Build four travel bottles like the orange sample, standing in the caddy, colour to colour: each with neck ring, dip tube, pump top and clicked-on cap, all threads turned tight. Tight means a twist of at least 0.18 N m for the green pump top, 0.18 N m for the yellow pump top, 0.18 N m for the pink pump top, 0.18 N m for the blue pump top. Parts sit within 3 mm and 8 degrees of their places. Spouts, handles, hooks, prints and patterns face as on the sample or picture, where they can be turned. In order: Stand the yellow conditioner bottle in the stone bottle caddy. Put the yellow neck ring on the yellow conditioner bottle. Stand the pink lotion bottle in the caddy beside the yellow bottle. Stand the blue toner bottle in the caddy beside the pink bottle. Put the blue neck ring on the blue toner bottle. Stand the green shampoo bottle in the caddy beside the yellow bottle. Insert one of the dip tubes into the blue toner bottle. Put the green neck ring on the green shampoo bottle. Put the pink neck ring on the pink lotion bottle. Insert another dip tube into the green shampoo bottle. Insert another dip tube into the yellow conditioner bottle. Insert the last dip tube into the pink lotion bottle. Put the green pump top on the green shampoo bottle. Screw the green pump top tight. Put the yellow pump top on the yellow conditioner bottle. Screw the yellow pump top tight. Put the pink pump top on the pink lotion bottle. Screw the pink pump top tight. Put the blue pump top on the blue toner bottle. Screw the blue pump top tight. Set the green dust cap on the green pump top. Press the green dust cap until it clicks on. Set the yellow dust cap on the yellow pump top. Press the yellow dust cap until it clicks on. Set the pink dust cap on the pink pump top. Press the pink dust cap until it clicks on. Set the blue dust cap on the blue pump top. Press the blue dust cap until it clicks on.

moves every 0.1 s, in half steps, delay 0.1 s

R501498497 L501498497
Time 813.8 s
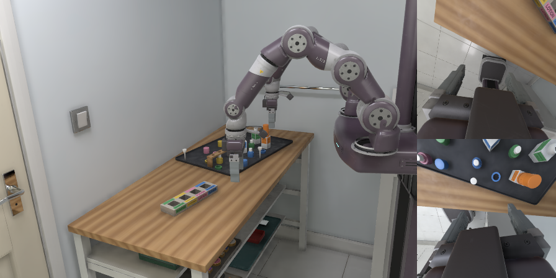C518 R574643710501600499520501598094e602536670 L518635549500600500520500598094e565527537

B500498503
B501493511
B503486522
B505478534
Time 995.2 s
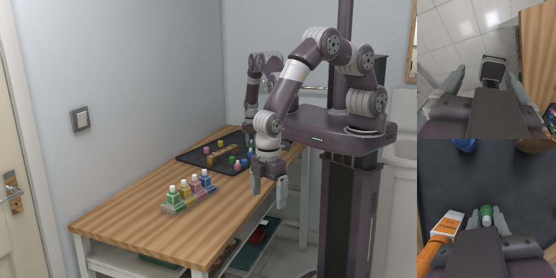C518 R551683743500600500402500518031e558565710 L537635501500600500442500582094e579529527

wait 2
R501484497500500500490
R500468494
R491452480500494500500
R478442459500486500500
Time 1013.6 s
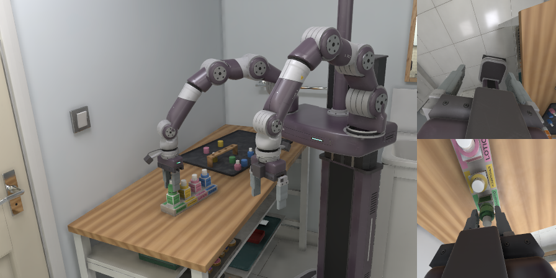C518 R459664585500600500583500445038e505556605 L537635501500600500442500582094e579528528

R502498499502390499500
R503498501502388499500
R503498501500388500500
R503498501500390500500
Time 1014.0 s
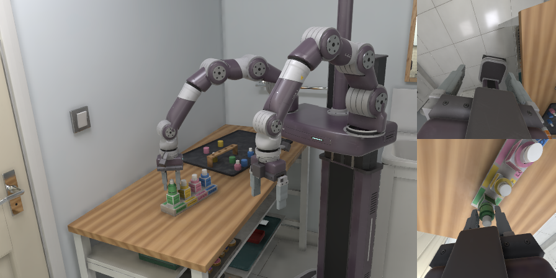C518 R459664584500600500599500514038e504556605 L537635501500600500442500582094e579529528

R503498501501390502500
R503498501501390502500
R503498501500398500486
R503498501500434500500
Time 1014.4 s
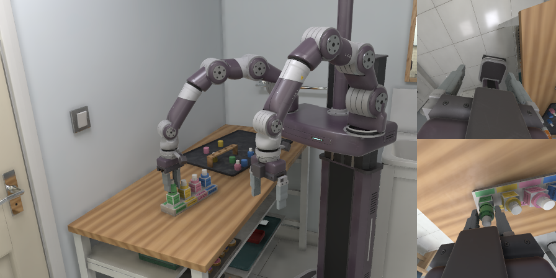C518 R460664585500600500552500586031e504556605 L537635501500600500442500582094e579528528

hold
R500498500500496500500
R500498500500508500500
R500498500500546500490
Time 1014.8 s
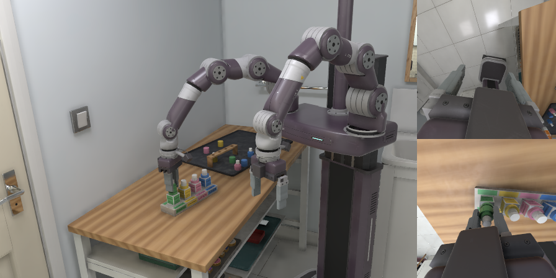C518 R460664585500600500542500591031e504556605 L537635501500600500442500582094e579529528

R503498501500586500500
R503498501500606500500
R502498499498610501500
R500498500498610501500
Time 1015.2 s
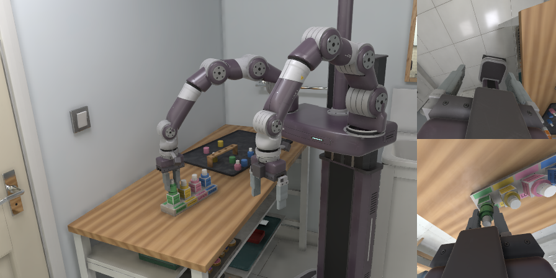C518 R460664585501600500592499540031e504556605 L537635501500600500442500582094e579528528

R500498500498610501500
R500500500499612503500
R502500499501612502500
R500498500499610503500
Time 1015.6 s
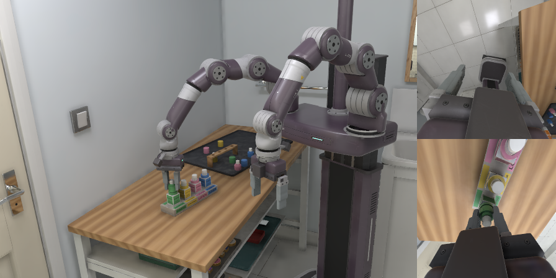C518 R460664585501600500595500470031e504557605 L537635501500600500442500582094e579529528

R500498500498602501500
R500498500498566501500
hold
R500498500501506502500
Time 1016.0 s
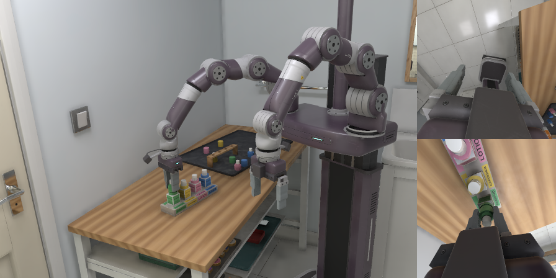C518 R460664585501600500563500422031e504557605 L537635501500600500442500582094e579529528

hold
hold
R501498502500500500510
R501498502500500500509
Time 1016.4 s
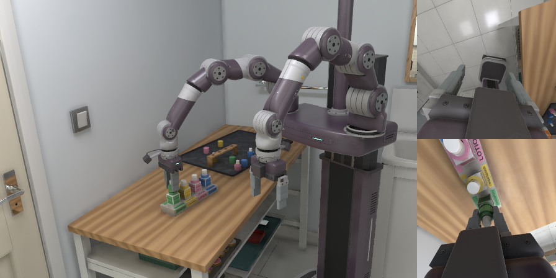C518 R460664584501600500562500422033e504557605 L537635501500600500442500582094e579529528

hold
hold
hold
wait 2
R502498499501500502497
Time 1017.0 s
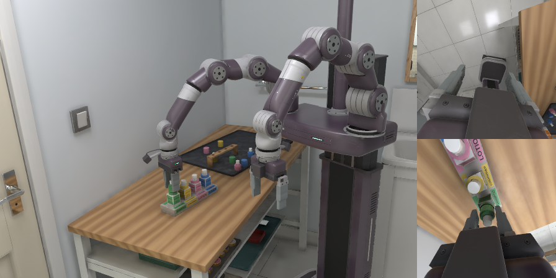C518 R459664585500600500562500422040e504557605 L537635501500600500442500582094e579528528

R502498499501476502497
R503498501500430500500
R503498501500398500500
R503498501500388500500
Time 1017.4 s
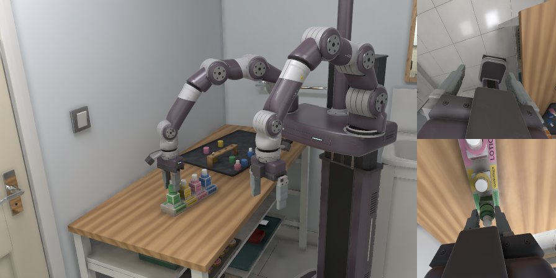C518 R459664585500600500584500446037e504556605 L537635501500600500442500582094e579528528

R503498501500386500500
R500498500500386500500
R500498500500386500500
R503498501501388502500
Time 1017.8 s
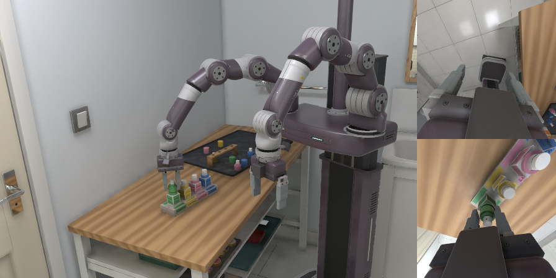C518 R459664584500600500593500537037e504557605 L537635501500600500442500582094e579528528

R503498501501388502500
R502498499500386500500
R502496499502410499487
R503498501500456500500
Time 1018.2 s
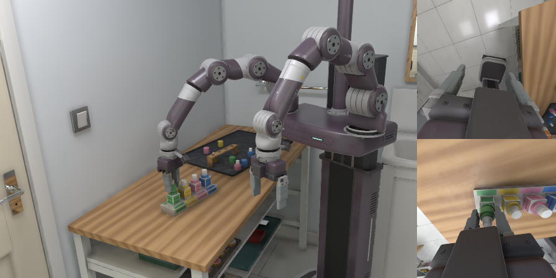C518 R459664584500600500546500589036e504557605 L537635501500600500442500582094e579528528

hold
R503498501500500500500
R503498501500526500500
R503498501500570500490
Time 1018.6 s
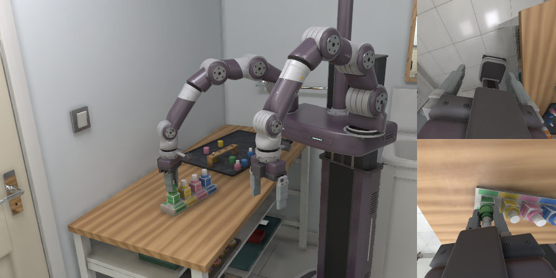C518 R459664585500600500538500592031e504557605 L537635501500600500442500582094e579528528

R503498501500602500500
R502498499500614500500
R502498499498616501500
R501498497498616501500
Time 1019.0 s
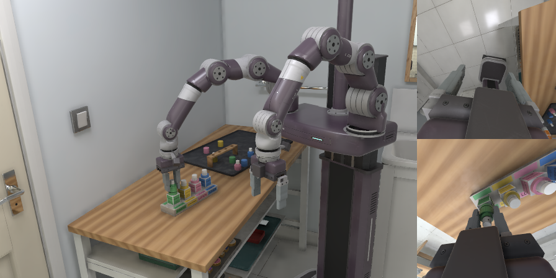C518 R460664585500600501594500535032e504557605 L537635501500600500442500582094e579529528

R500498500498618501500
R500498500498618501500
R500498500499616503500
R500498500500616500500
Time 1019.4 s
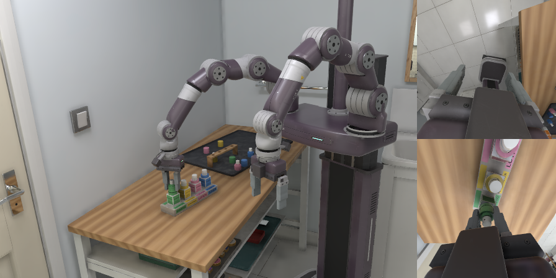C518 R460664585500600500593499463032e504557605 L537635501500600500442500582094e579529528

R500498500500592500500
R501498502501548502500
hold
hold
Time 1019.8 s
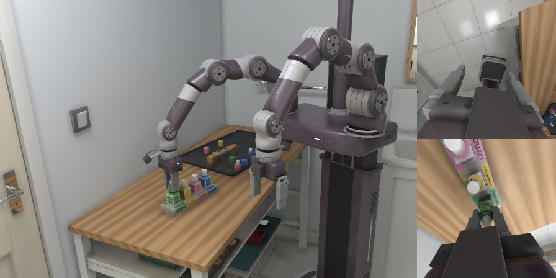C518 R459664584500600500563500422031e504557605 L537635501500600500442500582094e579529528

hold
R503498501500502500510
R503498501500502500509
hold
hold
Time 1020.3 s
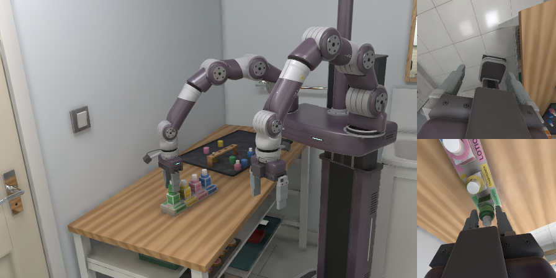C518 R459664585500600500562500421041e505557605 L537635501500600500442500582094e579528528

hold
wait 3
R503484501
R503466501
R503442503500498500500
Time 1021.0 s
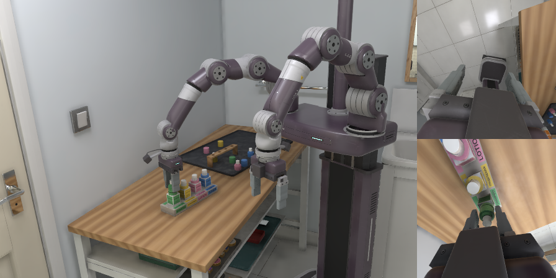C518 R460663585500600500562500421040e505556605 L537635501500600500442500582094e579528528

R506430513500494500500
R519442553500478500500
R534464596500460500510
R541484619502450499500
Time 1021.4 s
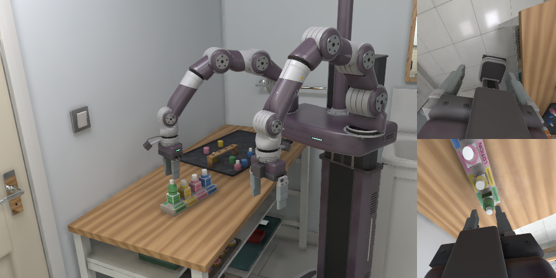C518 R462650592499600500570500429042e509541612 L537635501500600500442500582094e579529528

R542496623502448499500
R541502624502448499500
R542506623502448499500
R542510623504446499500
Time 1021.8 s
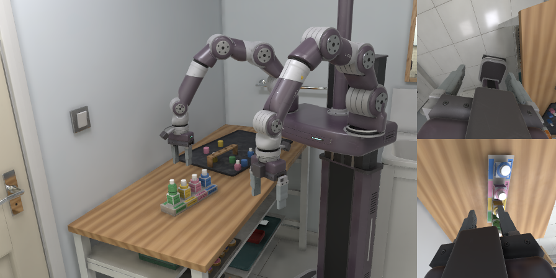C518 R469649614499600499589500455050e511536623 L537635501500600500442500582094e579529528

R542510623504446499500
R542512623502448499500
R543514625502448499500
R542516623502448499500
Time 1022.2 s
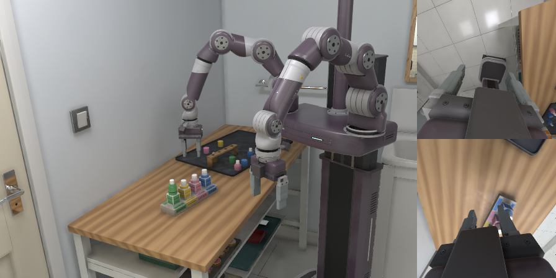C518 R478652640499600499600500493050e513533639 L537635501500600500442500582094e579529528

R542518623504448499500
R542520623504448499500
R544522620502448499500
R544524620502448499500
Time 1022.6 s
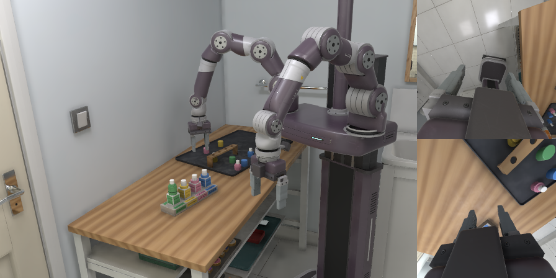C518 R486655665500600499595500530050e516535656 L537635501500600500442500582094e579529528

R543526618504450501500
R540526609504454501500
R535528594502460499500
R526528573502468499500
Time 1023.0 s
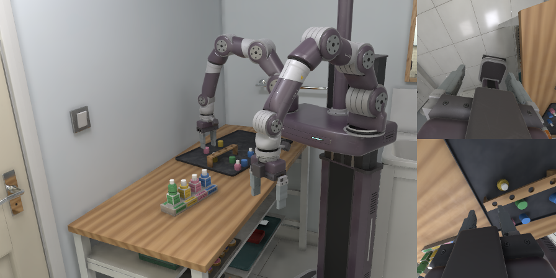C518 R496662692499600499576501565050e521542675 L537635501500600500442500582094e579529528

R520526554504478499500
R513522534504486499500
R507516515
R504508505
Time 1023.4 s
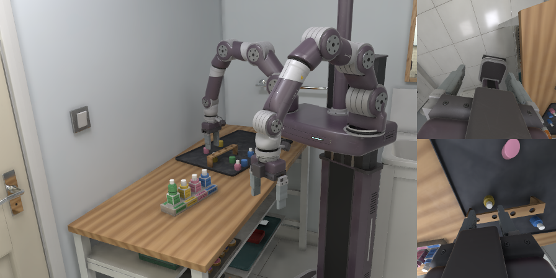C518 R499667701500600500566500575050e522546680 L537635501500600500442500582094e579529527

hold
hold
hold
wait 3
R504512501 Le506506504
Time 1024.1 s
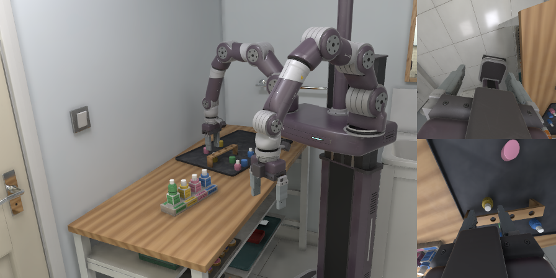C518 R499668702500600500566500576050e522548681 L537635501500600500442500582094e579529527

R505528503
R505544503
R503552503
R503552501
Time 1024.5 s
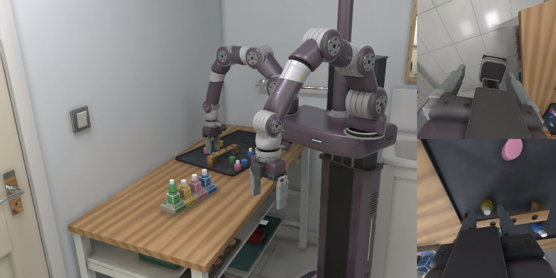C518 R499674702500600500566500576050e521553682 L537635501500600500442500582094e579530528

R502540499
R502522499501498502500
R502510499
R504502499
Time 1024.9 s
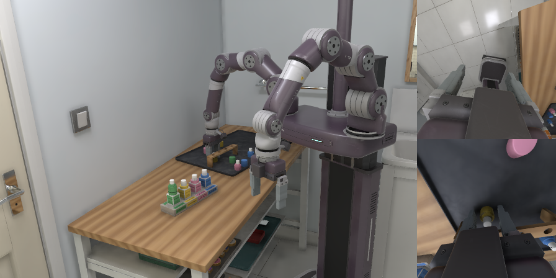C518 R499683702500600500565500576050e520561684 L537635501500600500442500582094e579530528

hold
R502498499500500500474
hold
hold
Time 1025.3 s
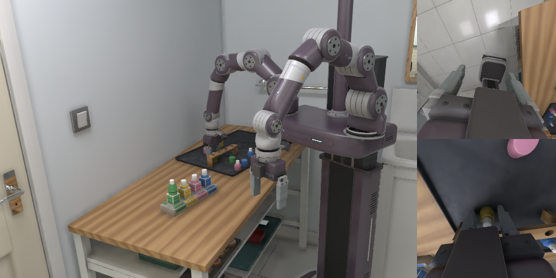C518 R500683702500600500565500576038e520561684 L537635501500600500442500582094e579530528

hold
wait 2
R501496502500500500490
R497492505
R496486506
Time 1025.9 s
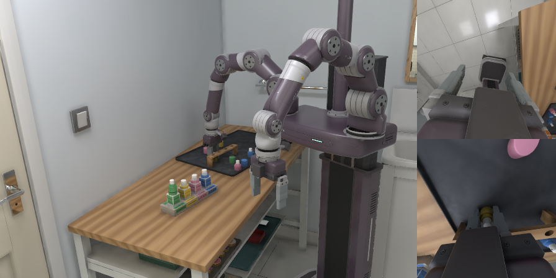C518 R499683703500600500565500576031e520561684 L537635501500600500442500582094e579530528

R496482506
R499474503
R502464499
R504444499
